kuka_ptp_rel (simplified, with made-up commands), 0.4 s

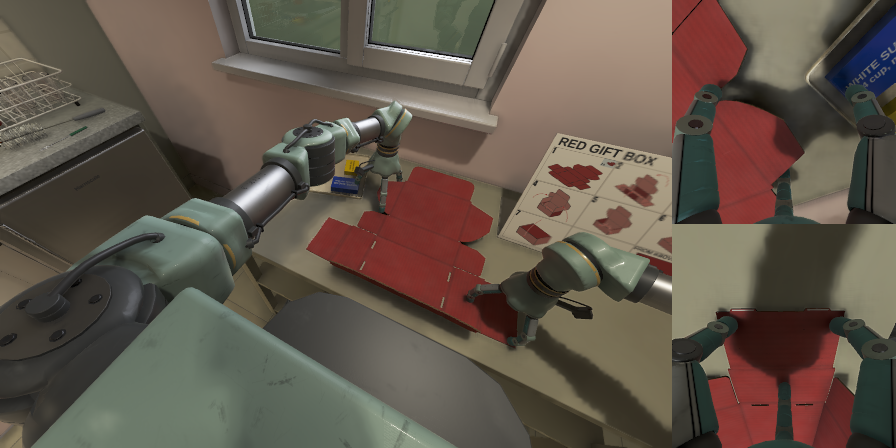R joints 82 45 -106 110 -127 85 74, 442 -223 17, -1 1 -100, -86 51 1, 114, tips 0 -65 146, 56 32 146, -56 33 147. L joints 79 10 -85 33 -129 98 79, 669 175 44, 1 0 -100, 6 100 0, 142, tips 0 82 147, 71 -41 147, -71 -41 147. Torso joints 368. Base. Head 27 52. Camera 91 36 596, 55 29 -79, 46 -89 0

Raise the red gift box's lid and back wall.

R: PTP_REL {A1 0.01, A2 0.04, A3 0.00, A4 0.08, A5 -0.03, A6 0.00, A7 0.04}
R: GRIP(118.1)
R: SET_index({index_x 1.0, index_y 0.0, index_z -0.7})
R: SET_middle({middle_x -1.4, middle_y -0.8, middle_z -0.5})
L: PTP_REL {A1 4.36, A2 8.36, A3 -1.25, A4 19.43, A5 -0.57, A6 6.31, A7 6.09}
